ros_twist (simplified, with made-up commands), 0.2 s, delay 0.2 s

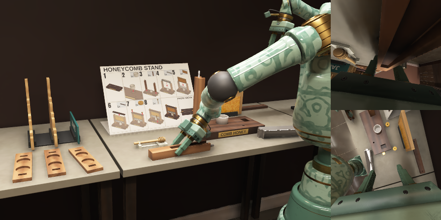R 346 -247 372, 15 21 -97, 80 -60 0, 61. L 479 339 20, 32 63 -71, -89 46 0, 41. Base. Camera -179 1292 509, 57 -77 -28, -80 -60 2

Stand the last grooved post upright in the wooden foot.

right_twist: {linear: {x: 0.000, y: 0.000, z: 0.000}, angular: {x: 0.00, y: 0.00, z: 0.00}}
right_gripper: {position: 0.061}
left_twist: {linear: {x: -0.018, y: -0.079, z: 0.101}, angular: {x: -0.37, y: 0.22, z: -0.05}}
left_gripper: {position: 0.027}
cmd_vel: {linear: {x: 0.000, y: 0.000}, angular: {z: 0.00}}
